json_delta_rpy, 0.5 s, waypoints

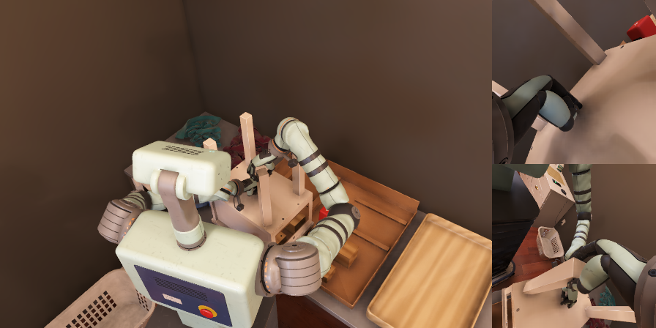R 374 -26 476, 0 1 -100, -30 95 1, 24, tips -1 22 102, 20 56 105, 7 62 105. L 509 47 244, 37 -21 -91, -78 46 -42, 0, tips 17 -37 68, 14 -40 104, 5 -36 63. Base. Camera -427 -367 1373, 65 32 -69, 36 -93 -9

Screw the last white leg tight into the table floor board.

{"right": {"position": {"x": 3.2, "y": 0.9, "z": 0.0}, "rotation": {"roll": -0.2, "pitch": -0.1, "yaw": 0.0}, "grip": 0.14, "thumb": {"thumb_x": 23.5, "thumb_y": 48.1, "thumb_z": -31.2}, "index": {"index_x": -3.0, "index_y": -30.9, "index_z": -17.0}, "middle": {"middle_x": -2.9, "middle_y": -20.1, "middle_z": -7.9}}, "left": {"position": {"x": 0.3, "y": 0.3, "z": -9.4}, "rotation": {"roll": 0.3, "pitch": 0.7, "yaw": 0.0}, "thumb": {"thumb_x": 0.0, "thumb_y": -0.2, "thumb_z": 0.0}, "index": {"index_x": 0.5, "index_y": 3.8, "index_z": -1.2}, "middle": {"middle_x": -0.4, "middle_y": 0.0, "middle_z": 0.6}}}
